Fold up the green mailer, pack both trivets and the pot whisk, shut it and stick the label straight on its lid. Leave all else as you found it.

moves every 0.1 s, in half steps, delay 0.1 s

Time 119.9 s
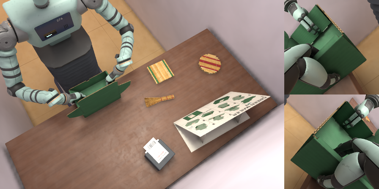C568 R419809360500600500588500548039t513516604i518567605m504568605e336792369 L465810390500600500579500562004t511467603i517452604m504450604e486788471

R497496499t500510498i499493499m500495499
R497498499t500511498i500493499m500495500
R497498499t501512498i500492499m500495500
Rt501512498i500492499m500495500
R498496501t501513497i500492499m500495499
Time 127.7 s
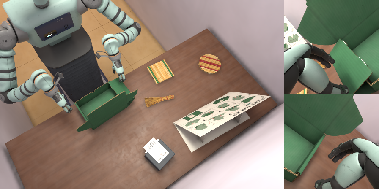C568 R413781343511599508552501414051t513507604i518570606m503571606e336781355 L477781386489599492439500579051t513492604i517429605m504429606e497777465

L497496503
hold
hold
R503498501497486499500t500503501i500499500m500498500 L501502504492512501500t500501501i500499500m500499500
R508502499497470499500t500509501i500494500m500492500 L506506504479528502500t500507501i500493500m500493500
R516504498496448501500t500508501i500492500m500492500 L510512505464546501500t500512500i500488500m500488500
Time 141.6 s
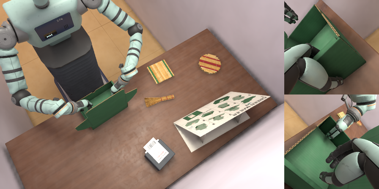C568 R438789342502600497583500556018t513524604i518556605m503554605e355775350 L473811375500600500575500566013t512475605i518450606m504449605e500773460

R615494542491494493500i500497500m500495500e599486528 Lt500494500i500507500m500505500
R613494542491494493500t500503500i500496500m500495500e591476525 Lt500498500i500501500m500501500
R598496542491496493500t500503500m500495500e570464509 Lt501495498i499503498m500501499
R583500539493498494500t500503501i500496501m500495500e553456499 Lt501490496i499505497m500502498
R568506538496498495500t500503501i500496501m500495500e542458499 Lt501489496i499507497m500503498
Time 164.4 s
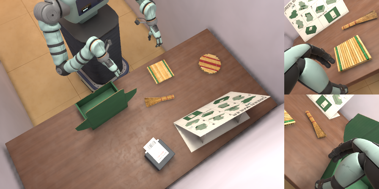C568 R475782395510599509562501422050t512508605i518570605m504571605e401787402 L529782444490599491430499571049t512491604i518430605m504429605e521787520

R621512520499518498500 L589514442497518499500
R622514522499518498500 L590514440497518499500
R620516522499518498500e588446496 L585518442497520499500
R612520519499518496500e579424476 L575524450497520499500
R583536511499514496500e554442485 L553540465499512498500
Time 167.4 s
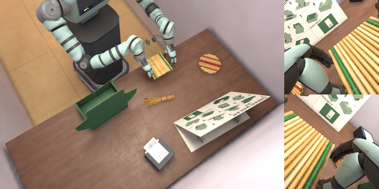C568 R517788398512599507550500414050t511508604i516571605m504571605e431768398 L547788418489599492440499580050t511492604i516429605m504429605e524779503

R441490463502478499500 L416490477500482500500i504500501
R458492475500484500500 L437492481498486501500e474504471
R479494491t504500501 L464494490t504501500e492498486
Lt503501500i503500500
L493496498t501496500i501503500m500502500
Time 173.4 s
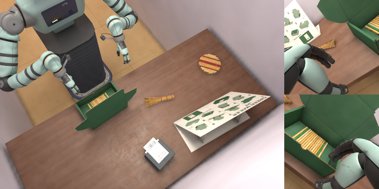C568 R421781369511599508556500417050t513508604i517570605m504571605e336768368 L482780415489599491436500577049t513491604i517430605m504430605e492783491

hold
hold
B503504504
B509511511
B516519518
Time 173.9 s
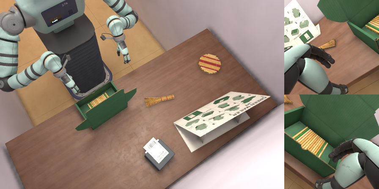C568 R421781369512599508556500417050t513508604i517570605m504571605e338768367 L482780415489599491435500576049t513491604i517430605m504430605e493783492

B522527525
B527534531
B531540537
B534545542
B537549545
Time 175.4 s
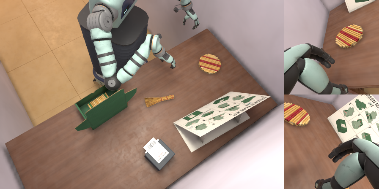C568 R550781411506599512586501449050t513508604i517570605m504571605e474768373 L586781479493599487409499541049t513491604i517430605m504430605e561783552

B509512510
hold
hold
hold
hold
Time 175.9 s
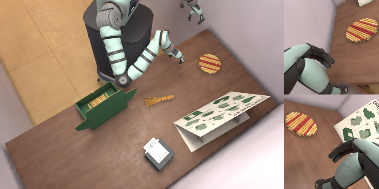C568 R559781416506599513588501452050t513508604i517570605m504571605e485768376 L592781486494599487408499538049t513491604i517430605m504430605e566783558

hold
hold
hold
hold
R525500497 L516500481
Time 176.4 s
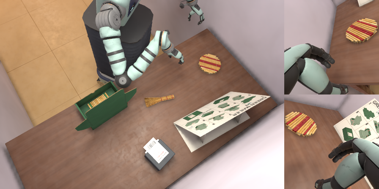C568 R559781416506599513588501452050t513508604i517570605m504571605e485768376 L592781485494599487408499538049t513491604i517430605m504430605e566783558

R557506493 L542506460
R590510489 L567512440
R615512488 L583514421
R625514486 L591514414
R625514486 L591512414
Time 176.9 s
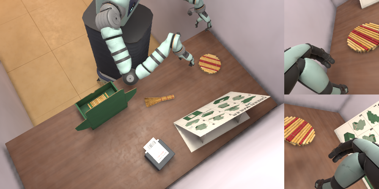C568 R578783414505599513588501452050t513508604i517570605m504571605e497768381 L606783472493599488408498538049t513491604i517430605m504430605e571780547

R623514485 L590514416
R617518487 L585520420
R591536491 L564536439
R559552492 L542552460
R529556497 L520556479
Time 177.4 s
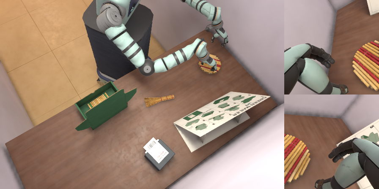C568 R610791410505599513588502452050t513508604i517570605m504571605e517763393 L629791450493599488408498538049t513491604i517429605m504430605e578769528

R506550500 L503548492
R498528501 L498528501
R497506499 L497508503499502498500
hold
R498498501 L498498501500500500500
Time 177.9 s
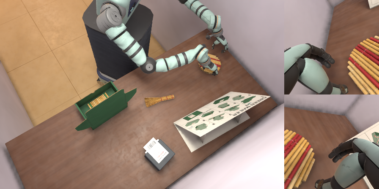C568 R614801409506599513588501452050t513508604i517570605m504571605e518765397 L632801448494599488408499539049t513491604i517429605m504430605e577770527

hold
R496500501 L498500501
R498516505 L496516500
R498536507 L493536498
R499546509 L492546497
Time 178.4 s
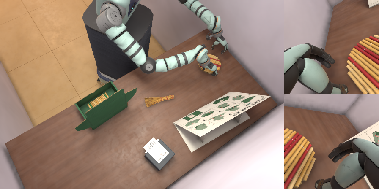C568 R614803410506599513588501452050t513508604i517570605m504571605e518766397 L632803447494599488408499539049t513491604i517429605m504430605e576771526

R498548511 L492546497
R500534511 L491534493
R501516513 L492516490
R504504516 L491504488
R504496516 L491496487
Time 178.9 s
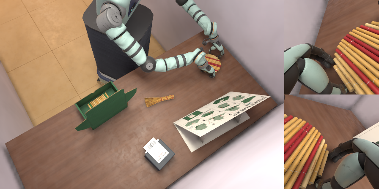C568 R614814412506599513588501452050t513508604i517570605m504571605e518769401 L630814446494599488408499539049t513491604i517429605m504430605e574774525

R502482512t501500501 L492482490m500499500
R501462508i501500501 L494462496t503501501
R500434506t504501501 L495434498t505501501
R497410508t505502500e513470484 L493412498i502501501e518476497
R485400512t504503500i501497500m500499500 L482400503t506500501
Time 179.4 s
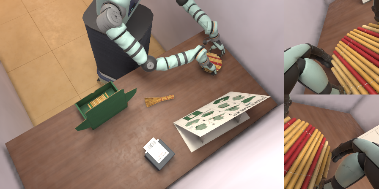C568 R615807414506599512588501452052t509507604i517572606m504571605e519768401 L630807444494599488408499539051t509493604i516429605m504429605e574772524

R469402519t504509500i501494500m500497500 L465402509t507499500
R442426529t504514499i501490499m500496499 L439426519t506499500i502500500
R421458539t504512499i501491499 L415456530t504494500i501503500m500502500
R410478543t505507500i501493500m500499500 L404478535t504488500i500507500m500504500
R406488545t505502501i501497500m500501501 L402488535t504487499i500508499e466542524
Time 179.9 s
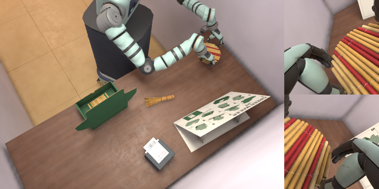C568 R606788418507599512588500452046t508510604i517571605m504568604e515767394 L620788448495599488408500538051t510493604i517429606m504429605e574774528

R406492545t505499501i501498500m500502501 L400494536t504492500i501506500m500502500
R410494543t505499500i501499500m500502500e466526494 L404494535t505497500i501504500m500499500
R424494538t505498500i501500500m500502500 L421494528501500502500t505500500i501502500
R444496528 L441496520t505501500i501501500m500498500
R470496518t505498500i501501500 L468496510t505501501m500498500
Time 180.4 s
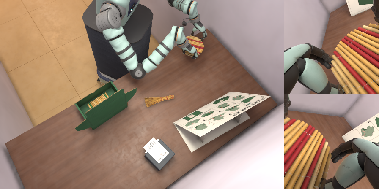C568 R581786428507599512588500452046t507511604i517570605m504569605e504775392 L595786459495599487408500538045t508489604i516430605m504432605e563786533

Lt505501501i501500500
Rt506499501m500501500 Lt505501501
Lt506501500
Lt506502500i501499500m500499500
B497495495
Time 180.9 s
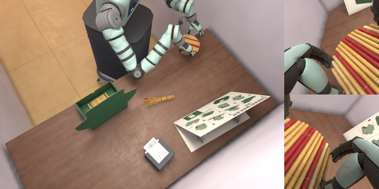C568 R576786430506599512588500452051t507508604i517571605m504570605e502776392 L590786461494599488408499538049t507491604i517430605m503430605e561788533

Rt506502500i501499500m500499500 B492486488
Rt506505500i501497500 B486477479
Lt506499501i501501500 B481469471
Ri500496500m500498500 Lt506498501m500501500 B476461463
Ri500497500 Li500502500 B472455458
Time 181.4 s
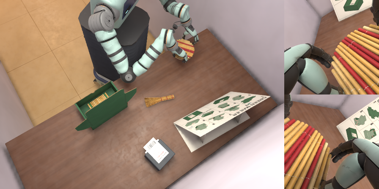C568 R563786419507599512585501447049t507509604i518571605m504570605e486777385 L579786448493599488410499544051t507492604i517429605m503429605e553788521

Rt506502501 Lt506497500i500503500 B469451453
Lt506497500 B467447450
Rt506501501i500498500 Lt506496500i501504500m500502500 B465445448
Lt506497501i501503500 B465445448
Rm500501500 Lt506498501m500501500 B466447449
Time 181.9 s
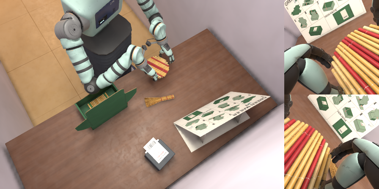C568 R518786388509599511574501433048t507508604i517571605m504568605e438776369 L539786414491599490420499560049t507491604i517429605m503430605e528788491

Rt506501500 Lt506499501i500502500 B468450452
Ri501499500 B471454457
Lt506499500m500499500 B476460463
Li501501500 B481468470
B486476477
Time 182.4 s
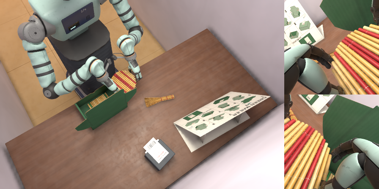C568 R470786367511599509561500421049t507508604i517571605m504569605e388776362 L495785388490599491432500573049t507492604i517429605m504431605e499788467

B491485486
Lt506499501 B496494494
hold
hold
hold
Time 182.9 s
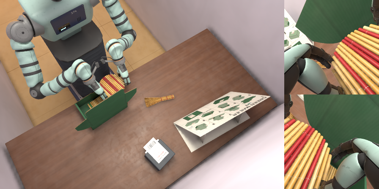C568 R457786363511599508557501418049t507508604i517571605m504569605e375776362 L484786383489599492435499576050t507492604i517429605m504431605e490788461

Li500502500
Lt506497500i500503500m500501500
Lt506495500i500504500
Lt506496500
Lt506498500i501503500
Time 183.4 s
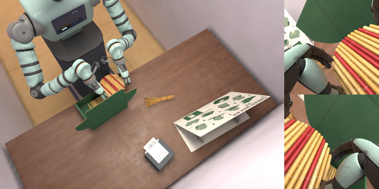C568 R457786363511599508557500418049t507508604i517571605m504569605e375776362 L484786383489599492435499576049t507491604i517429605m504431605e490788461

Li501502500
R498496501 L492496497t506499501m500499500
R483498483 L479498480i500501500
R468500461 L464500456t506499501e503478463
R450502436 L444502432e514458443
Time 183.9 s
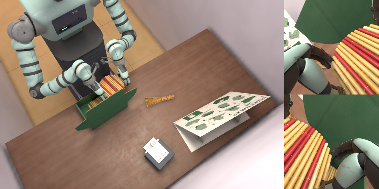C568 R456786361511599508557501418049t507508604i517571605m504569605e373776361 L483786381489599492435499576049t507492604i517429605m504431605e490787459

R438506421 L434506416e514444430
R443518430 L441516424e513446439
R459534449500502500500 L456532446e506464461
R480556476 L475556473e501492491
R496572495 L491572493
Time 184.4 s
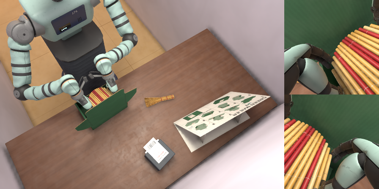C568 R442791342511599509557501418049t507508604i517571605m504569605e355775359 L469791363490599492435499576050t507492604i517429605m504431605e492776445

R501566504 L498566501
R502550506 L498550501
R501536504 L496536501
R499526503 L496524501
R496512500 L504512505
